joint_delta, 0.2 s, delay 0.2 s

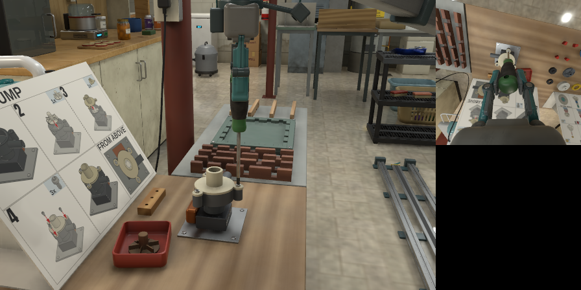R joints -28 106 201 201 0 -106 14, 784 382 259, 0 0 -100, -23 97 0, 32. Torso joints 514. Base. Camera 678 1035 407, 20 -92 -35, -98 -21 0

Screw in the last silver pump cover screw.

R501498500500503503938468 B500500500
